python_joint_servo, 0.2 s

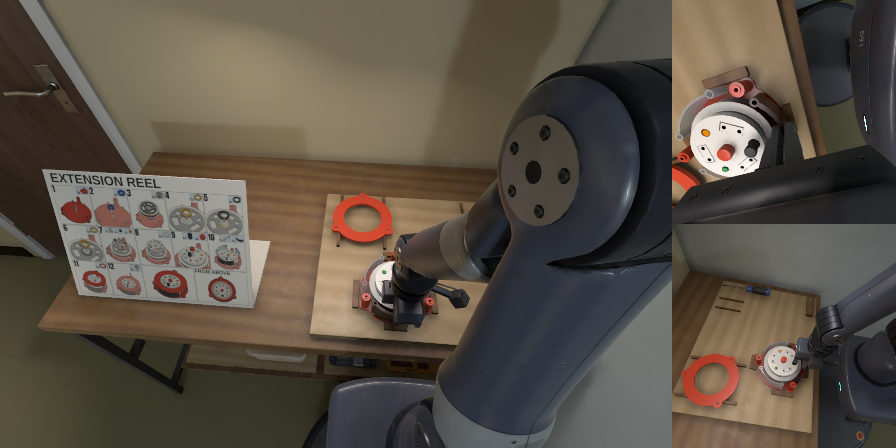R joints -11 20 129 0 30 102, 298 48 870, 1 0 -100, -100 0 -1, 6. Torso joints 492. Base. Camera 15 159 1511, 62 5 -78, 7 -100 0
arm.servo_j([-0.198, 0.354, 2.260, 0.000, 0.521, 1.772])
arm.gripper.move(0.006)
torso.move(0.492)
base.move(0.000, 0.000, 0.000)

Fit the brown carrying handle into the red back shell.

arm.servo_j([-0.195, 0.367, 2.263, 0.002, 0.505, 1.767])
arm.gripper.move(0.000)
